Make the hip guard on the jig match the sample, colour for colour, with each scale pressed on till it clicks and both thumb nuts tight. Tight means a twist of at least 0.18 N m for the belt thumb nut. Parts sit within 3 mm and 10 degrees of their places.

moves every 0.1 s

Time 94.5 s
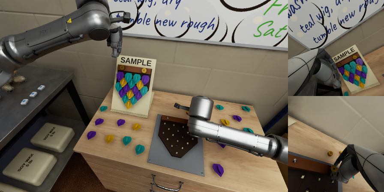C544 R560649360499600499551501586011t515531634i517568635m507548568r489547560e622603288 L471571381500600500493500400005t517465622i519434624m507453580r489456571e392553324

R500500501500499500500t500505499i500497499
R500500501500497499500t500499500i500499500
R501499501500493499500t500499500i500501500
R500499501500490500500
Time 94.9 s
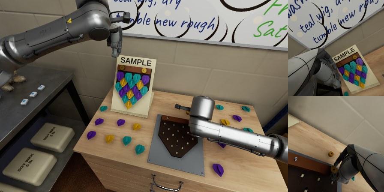C544 R560649360500600499544501590014t515528635i517568635m507548568r489547560e623602288 L471571381500600500493500400005t517465622i519434624m507453580r489456571e392553324

R500498500500476500500t500500499i500502500
R500498499500459500500t500500499i500502500e530472484
R501498498500450501500i500502500
R501497498500447502500
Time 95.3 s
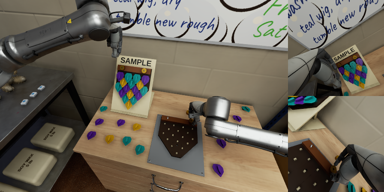C544 R560649360502600499484502599016t515527634i517570635m507548568r489547560e633592283 L471571381500600500493500400005t517465622i519434624m507453580r489456571e392553324

R500498498500447502500i500501500m500500501e521455497
R500498499500448502500i500502500m500499506r500498505
R500498499500453502500r500497507
R501497500500460502500m500500503
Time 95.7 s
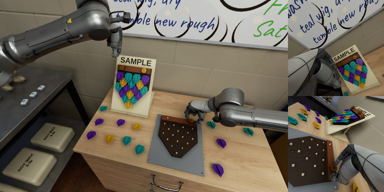C544 R560649360502600500421502562016t515527634i517573635m507547573r489544566e638571285 L471571381500600500493500400005t517465622i519434624m507453580r489456571e392553324

R501497500500464501500i499501500m500500502r500499505
R500497500500465501500m500500502e486485522
R499497499499462501500e485512517
R498498497499460501500m500500502r500500501
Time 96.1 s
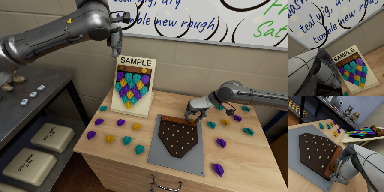C544 R560649360501600501401501511017t515527634i516575635m507547575r489544569e634564293 L471571381500600500493500400005t517465622i519434624m507453580r489456571e392553324

R498498497499455501500m500500502
R498498498499450500500m500500502
R498499499499447499500m500500502e459510537
R498500499499446499500m500500502
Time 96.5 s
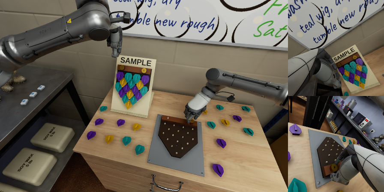C544 R560649360500600502414501448017t515527634i516575635m507547577r489544570e621570304 L471571381500600500493500400005t517465622i519434624m507453580r489456571e392553324

R499500499499446499500i501498500e454502535
R500500498499449499500i501497500e456496532
R499499499499467498500
R499499499499488498500
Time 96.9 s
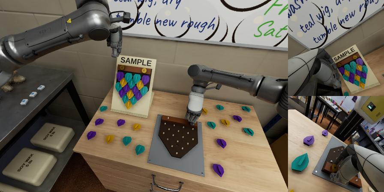C544 R560649360499600501467500405017t515527634i517574636m507547578r489544570e607570314 L471571381500600500493500400005t517465622i519434624m507453580r489456571e393553323

hold
hold
Ri500497499
hold
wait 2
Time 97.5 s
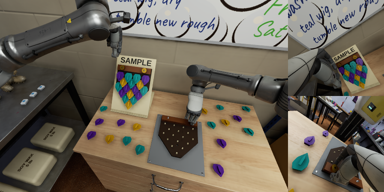C544 R560649360500600500468500405017t515527634i516574635m507547578r489544570e606570315 L471571381500600500493500400005t517465622i519434624m507453580r489456571e392553323

R500498499i500499500m499500502r500500502
R500497499500501500500t501503501i500501500
R500497499500502500500m500500502r500500501
R500498498500503500500t501504500
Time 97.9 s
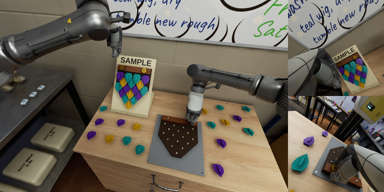C544 R560649360500600500466500406015t515530634i517575635m507547580r489544572e606569315 L471571381500600500493500400005t517465622i519434624m507453580r489456571e392553323

R500499498500504500500t500502500
R500499499500507500500t500504499i500495499m500500499r500500499
R500499499501523500500t500501500i500499500m499500500r499500500
R500500499501540500500t500502500i499496500r500500501e526500483
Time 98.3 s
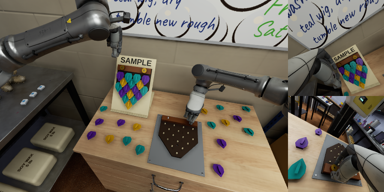C544 R560649359501600501443501418011t516533634i517574635m507547580r489544571e610570313 L471571381500600500493500400005t517465622i519434624m507453580r489456571e393553323

R501500498500547501500t500502500i500498500r501500500
R501499499500549501500t500506498i501493498m500500498r500500497
R500499499501549501500t501509497i502490497m501500496e533493472
R500499499501549501500t500508497r500500497
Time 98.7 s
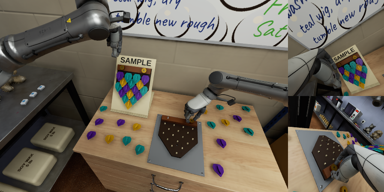C544 R560649360502600500402502478008t516535633i517572635m507547577r489544569e625567302 L471571381500600500493500400005t517465622i519434624m507453580r489456571e392553323

R500498499501547501500t500509498m500500497r500500497
R501499500501544501500t500509498m500500497r500500497e520483480
R501499500502541501500t500509498m500500497r500500497
R499499498501537501500t500508498m500500497r500501497e514506481
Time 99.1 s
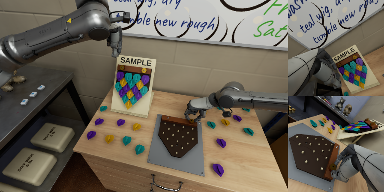C544 R560649360502600499409502542007t516536633i517571634m507547573r489544565e634560293 L471571381500600500493500400005t517465622i519434624m507453580r489456571e392553324

R496499497501535501500t500508498i500491498m500500497r500501497e514541472
R497500497501540500500e509563468
R498500498502546500500t501510497i500494499m500500497r500501497
R498499499502549500500t501510497m500501497
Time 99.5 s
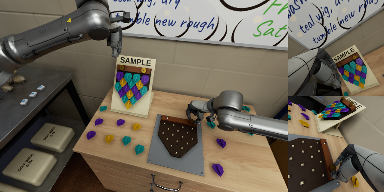C544 R560649360501600498452502588008t516534634i516570635m507547570r489545562e638580281 L471570381500600500493500400005t517465622i519434624m507453580r489456571e392553324

R497499500502547500500t501510497r500501498
R497499500502531500500t501510497r500501499
Rt501510497m500501499
R498500501501502499500t501511497
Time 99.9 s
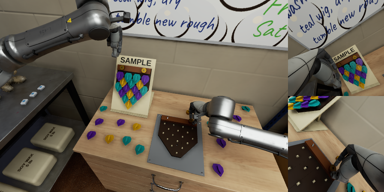C544 R560649360500600499487501599009t516533634i517568634m507548568r489546560e634593280 L471570381500600500493500400005t517465622i519434624m507453580r489456571e392553324

Rt501511497
R499499499500500500500t501511497i501496499
Rt501511497
Rt502513497
Rt501512497
